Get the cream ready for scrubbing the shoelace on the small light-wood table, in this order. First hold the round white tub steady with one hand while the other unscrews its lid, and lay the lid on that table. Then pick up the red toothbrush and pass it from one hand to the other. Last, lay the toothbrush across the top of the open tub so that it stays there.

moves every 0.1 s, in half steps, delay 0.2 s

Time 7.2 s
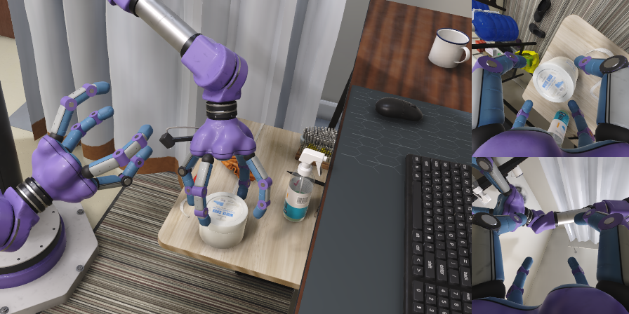C541 R462648440566466567452412503129t500426679i574500679m500574679r426500679 L512693436512591459414530541130t500575679i575500679m500426679r425500679

L498514500
R500500500
L500502500
hold
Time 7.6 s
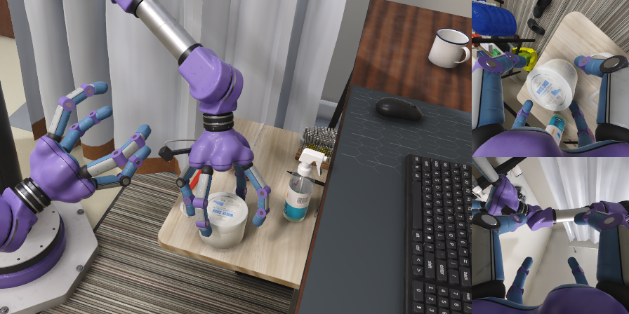C541 R461648439566466567452412502129t500426679i574500679m500574679r426500679 L512698435514591460412530537130t500575679i575500679m500426679r425500679

hold
hold
Lt500488500i488500500m500512500r512500500
hold
Lt500488500i488500500m500512500r512500500
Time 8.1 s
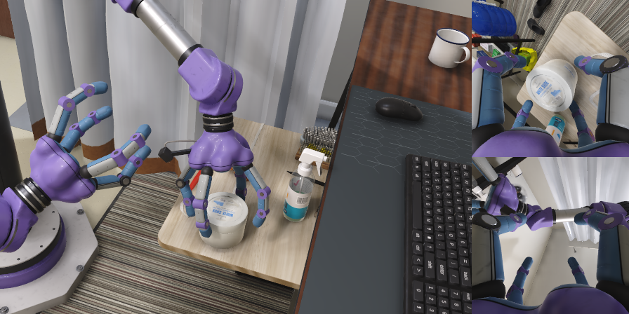C541 R461648440566466567452412502129t500426679i574500679m500574679r426500679 L512699435514591460412530537129t500575679i574500679m500426679r426500679

Lt500488500i488500500m500512500r512500500
Lt500488500i488500500m500512500r512500500
Lt500496500i488500500m500512500r512500500
Lt500494498i492500498m500507498r508500498
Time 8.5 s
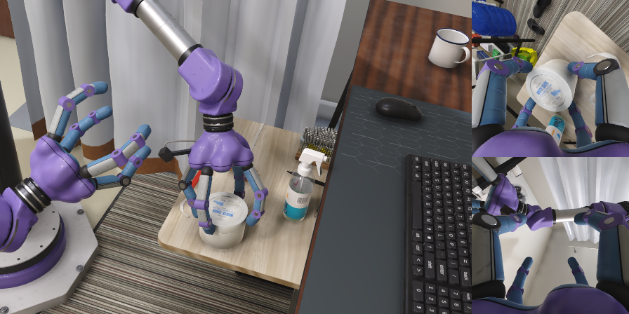C541 R461648440566466567452412502129t500426679i574500679m500574679r426500679 L512699435514591460412530537098t500558679i559500679m500441679r441500679

Lt500484495i478501493m500521493r522500493
Lt500474491i465500487m500534487r535500487
Lt500472491i462500486m500537486r538501486
Lt500473491
Li463501487
